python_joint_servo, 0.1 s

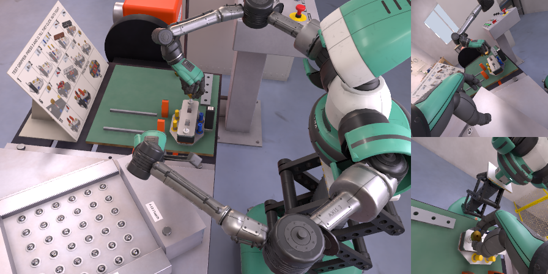R joints 110 43 -107 75 128 -105 -127, 486 -240 109, 1 0 -100, -93 36 -1, 17, tips 15 28 124, 23 61 125, 6 58 125, -10 43 56, -22 42 51. L joints 100 47 -84 81 130 -67 -61, 560 117 178, 1 -21 -98, -4 98 -21, 67, tips 15 -6 125, 24 -88 126, 6 -88 125, -10 -40 66, -21 -39 59. Torso joints 201. Base. Camera 480 752 951, -4 -68 -73, -100 -2 7
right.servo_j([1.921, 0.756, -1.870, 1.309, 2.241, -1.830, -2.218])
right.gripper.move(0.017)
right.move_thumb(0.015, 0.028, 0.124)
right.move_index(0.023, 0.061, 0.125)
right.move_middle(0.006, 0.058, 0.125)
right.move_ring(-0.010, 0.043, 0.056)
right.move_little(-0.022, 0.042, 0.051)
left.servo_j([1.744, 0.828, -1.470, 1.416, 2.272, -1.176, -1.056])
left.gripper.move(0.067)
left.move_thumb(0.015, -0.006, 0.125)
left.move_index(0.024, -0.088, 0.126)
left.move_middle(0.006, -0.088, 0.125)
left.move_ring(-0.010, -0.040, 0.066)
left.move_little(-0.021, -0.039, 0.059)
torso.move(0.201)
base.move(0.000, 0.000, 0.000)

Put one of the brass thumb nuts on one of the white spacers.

right.servo_j([1.915, 0.743, -1.872, 1.294, 2.239, -1.833, -2.218])
right.gripper.move(0.002)
right.move_thumb(0.017, 0.041, 0.120)
right.move_index(0.022, 0.053, 0.122)
right.move_middle(0.006, 0.053, 0.122)
right.move_ring(-0.010, 0.042, 0.056)
left.servo_j([1.743, 0.828, -1.470, 1.416, 2.273, -1.176, -1.057])
left.gripper.move(0.068)
left.move_ring(-0.010, -0.040, 0.065)
base.move(0.000, 0.000, -0.001)
